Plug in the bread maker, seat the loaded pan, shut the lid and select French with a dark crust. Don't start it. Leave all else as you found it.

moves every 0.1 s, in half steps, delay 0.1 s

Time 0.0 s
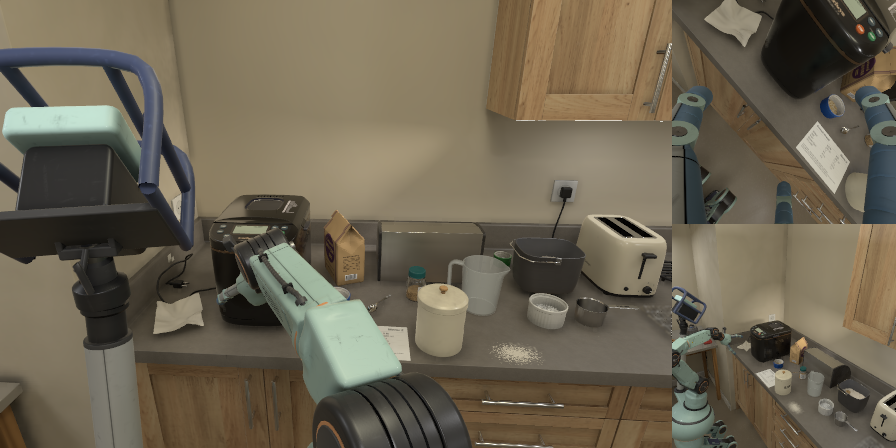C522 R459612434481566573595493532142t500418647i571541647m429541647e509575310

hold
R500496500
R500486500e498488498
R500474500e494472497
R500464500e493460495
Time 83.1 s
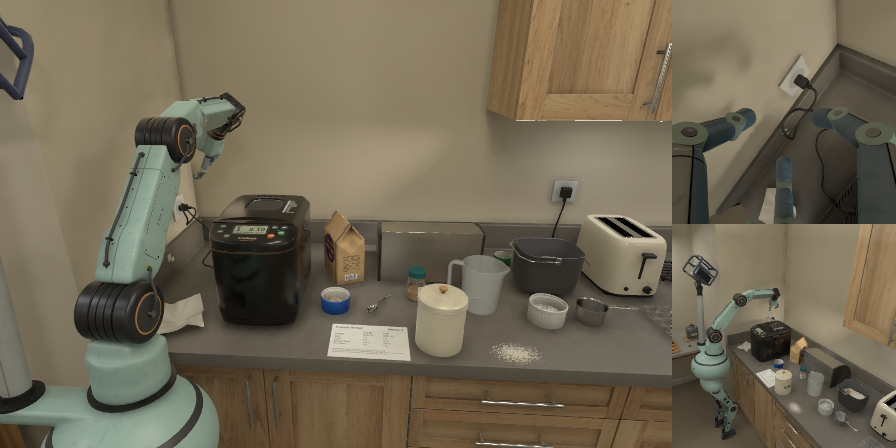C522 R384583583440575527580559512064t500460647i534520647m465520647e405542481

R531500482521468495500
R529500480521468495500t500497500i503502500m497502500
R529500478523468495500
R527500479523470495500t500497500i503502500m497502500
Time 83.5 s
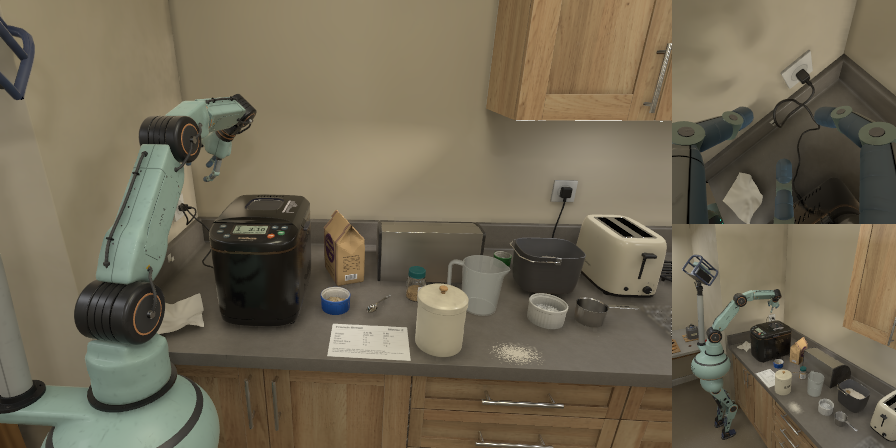C522 R390583579437573525576552540070t500457647i537522647m463522646e408541479

R527498479523470495500
R527500479523470495500t500496500i503502500m497502500
R527500479523472495500
R525498477523472497500t500497500i503502500m497502500
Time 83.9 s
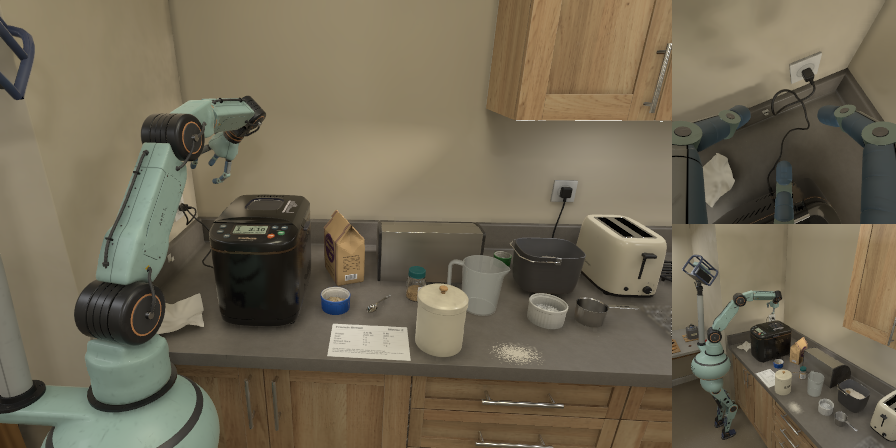C522 R396583574434571524566540563077t500453647i540523647m460523646e410540476

R523496477523470497500t500498500m498501500
R523496479525472497500
R525498479525472497500i501500500
R523496477525472497500
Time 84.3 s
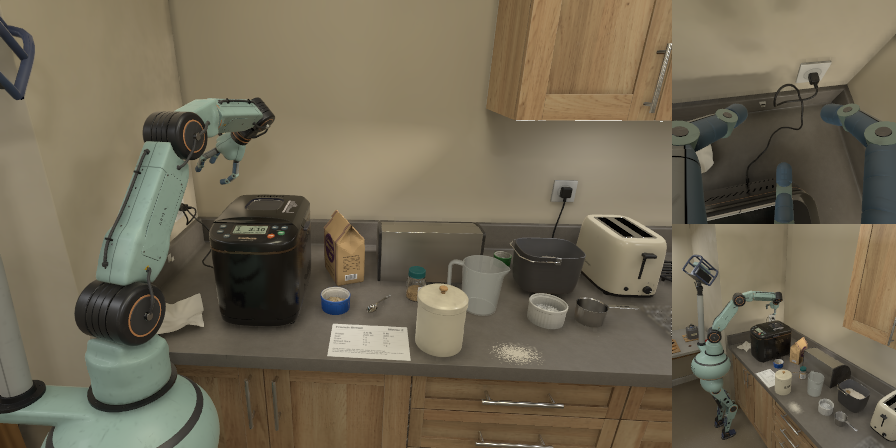C522 R400582570431569523554527580080t500452647i542524647m459524646e412539475

R523496477527472498500
R523496479527474498500
R521496479527474498500
R521496479527474498500
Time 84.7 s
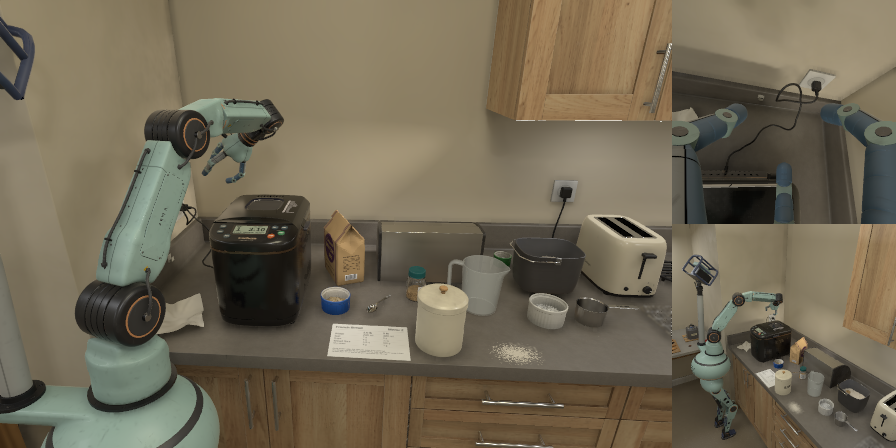C522 R406581565428565522534506594080t500452647i542524647m458524646e415538471

R521494479529474498500
R521494477529476498500
R519494476529476498500
R519494478529476498500
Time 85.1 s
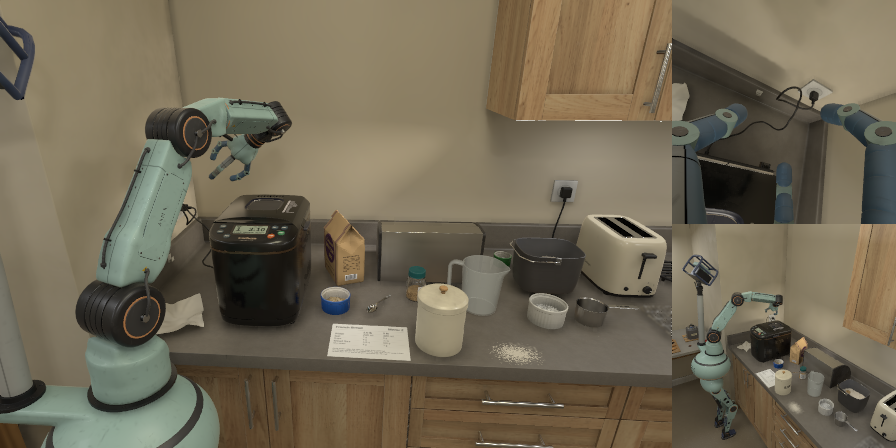C522 R410579560425562523516484597080t500452647i542524647m458524646e416536469

R517494478529476498500
R519494478529478498500
R517494478529478498500
R517494478531478498500
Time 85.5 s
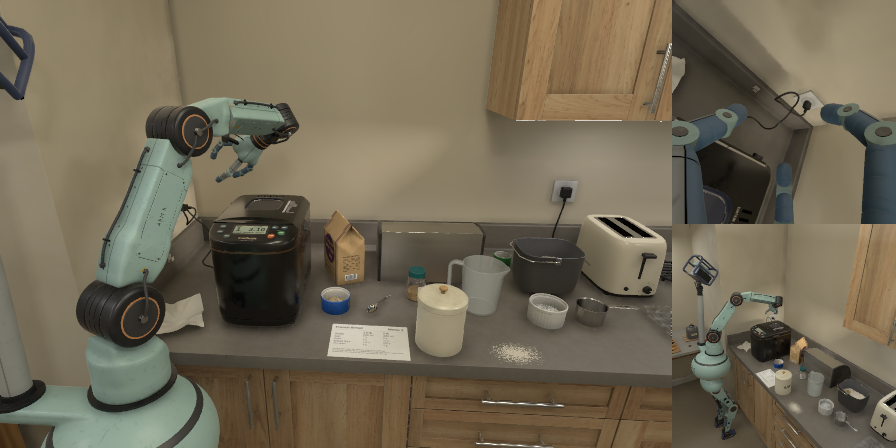C522 R414578555422558523499463593080t500452647i542524647m458524646e418535466

R517492478531480498500
R517492478531480498500
R517492478533480498500
R517492478533480498500
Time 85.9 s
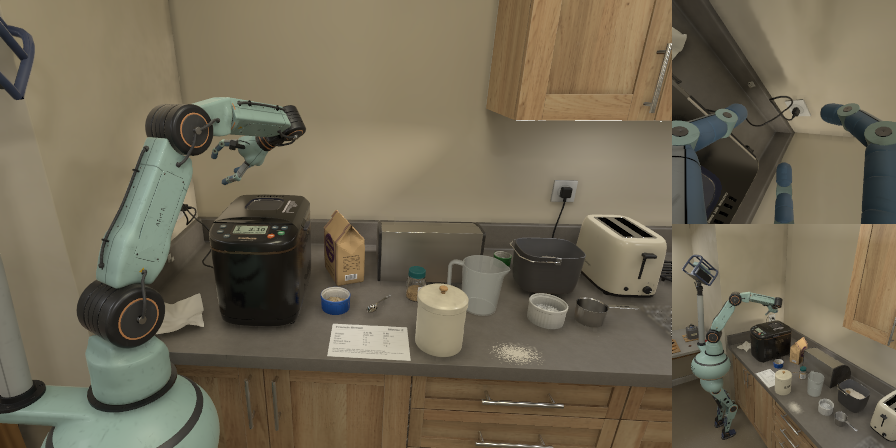C522 R417576551420554524487444582080t500452647i542524647m458524646e419534464

R515492478533480498500
R515492478533480496500
R515492478533482496500
R513492478533484498500
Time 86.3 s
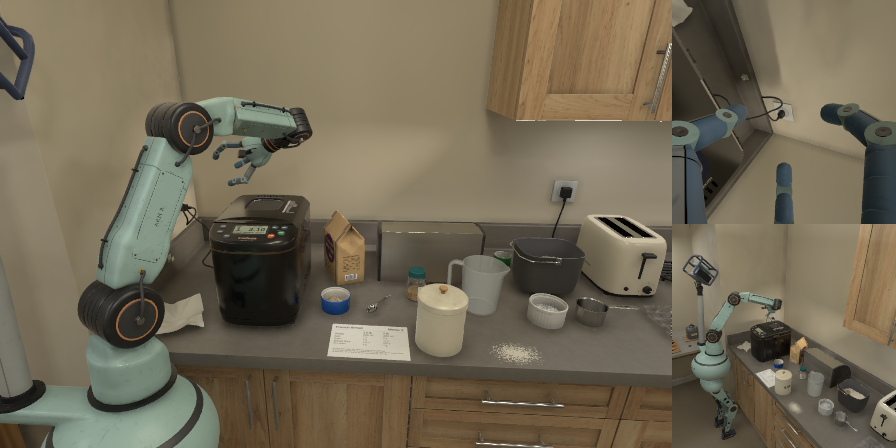C522 R421574545417549526474425560080t500452647i542524647m458524646e420533461

R513492480533484498500
R515490480533484496500
R515490478535484497500
R513492478535484497500
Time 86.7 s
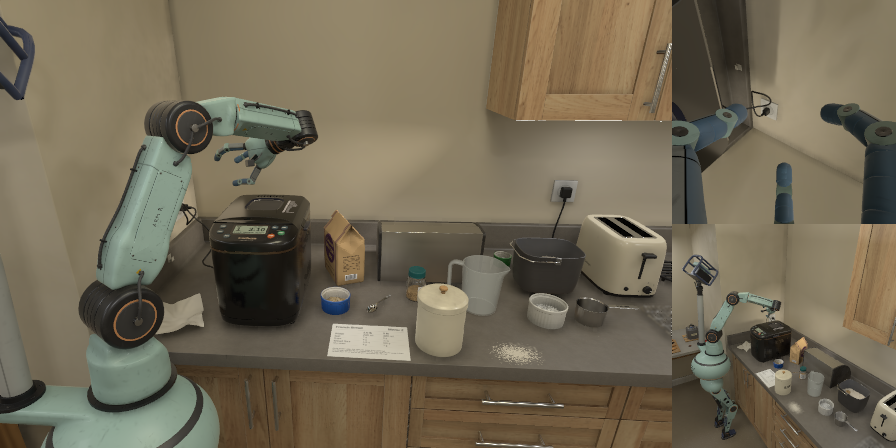C522 R424572541415544528466413536080t500452647i542524647m458524646e420532458

R511492479533486496500
R513490480533486496500
R511492481531488496500
R508494485525490497500
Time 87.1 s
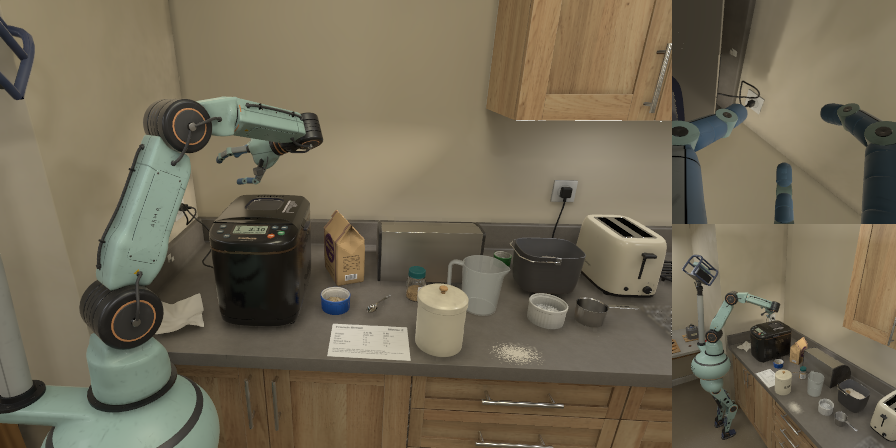C522 R426570537413540530462408513080t500452647i542524647m458524646e421531456

R505496491514494498500
hold
hold
R500500502500500500500
hold
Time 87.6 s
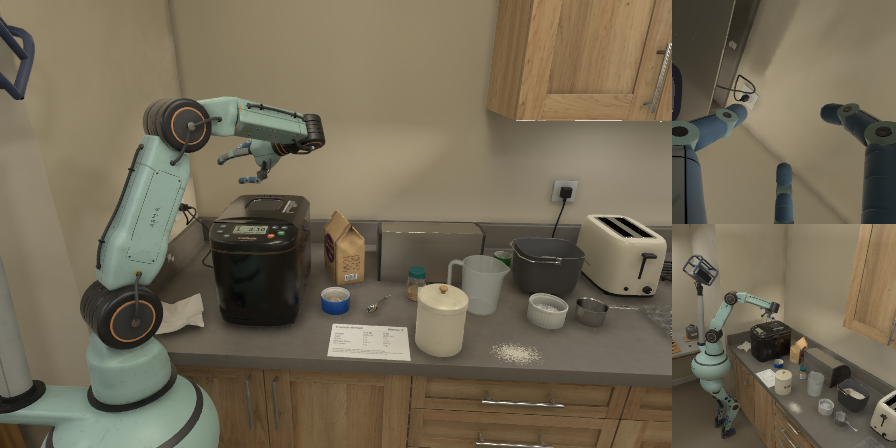C522 R427569535413539530460408503080t500452647i542524647m458524646e421531455

B500497499
B499493499
B499489500
B499485500
B499480500
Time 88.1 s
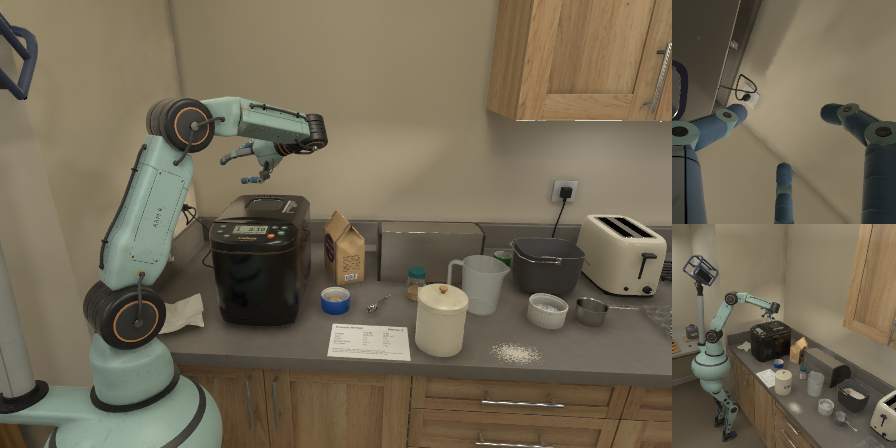C522 R430569535413539531460408503080t500452647i542524647m458524646e425531454

B498476500
B497472500
R502500498 B497469500
B497467500
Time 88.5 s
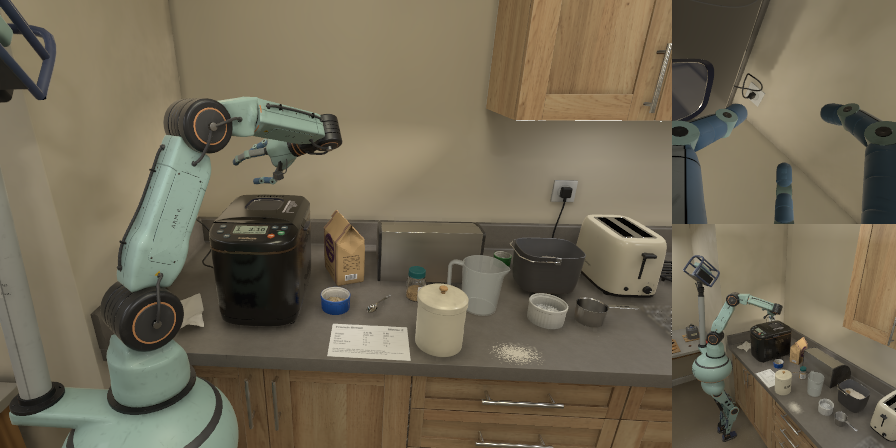C522 R439569533413539531460408503080t500452647i542524647m458524646e433531453

B497465500
B497464500
B497462500
B497462499
